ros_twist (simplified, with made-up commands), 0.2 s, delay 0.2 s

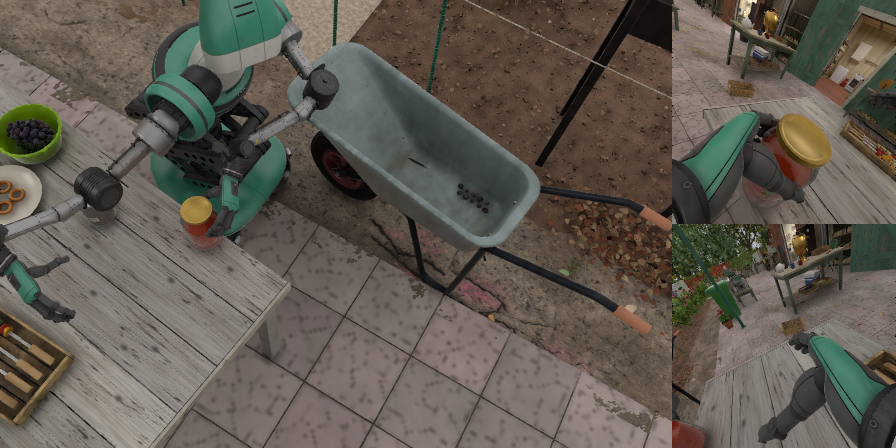R 227 -760 936, 56 59 -58, 73 -69 0, 96, tips 15 -25 115, 21 119 116, 4 119 117, -13 120 114, -28 115 94. L 335 -410 835, -43 -77 -47, -87 49 -1, 94, tips 11 10 123, 20 -99 124, 3 -99 125, -14 -97 122, -28 -92 108. Camera 987 -935 2331, -20 42 -89, 86 51 5

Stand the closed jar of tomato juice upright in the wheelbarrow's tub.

right_twist: {linear: {x: -0.001, y: 0.000, z: 0.000}, angular: {x: 0.00, y: 0.00, z: 0.00}}
right_gripper: {position: 0.096}
right_thumb: {thumb_x: 0.000, thumb_y: 0.000, thumb_z: 0.000}
right_index: {index_x: 0.000, index_y: 0.000, index_z: 0.000}
right_middle: {middle_x: 0.000, middle_y: 0.000, middle_z: 0.000}
right_ring: {ring_x: 0.000, ring_y: 0.000, ring_z: 0.000}
right_little: {little_x: 0.000, little_y: 0.000, little_z: 0.000}
left_twist: {linear: {x: 0.000, y: 0.000, z: 0.000}, angular: {x: 0.00, y: 0.00, z: 0.00}}
left_gripper: {position: 0.079}
left_thumb: {thumb_x: 0.000, thumb_y: 0.000, thumb_z: 0.000}
left_index: {index_x: 0.000, index_y: 0.000, index_z: 0.000}
left_middle: {middle_x: 0.000, middle_y: 0.000, middle_z: 0.000}
left_ring: {ring_x: 0.000, ring_y: 0.000, ring_z: 0.000}
left_little: {little_x: 0.000, little_y: 0.000, little_z: 0.000}
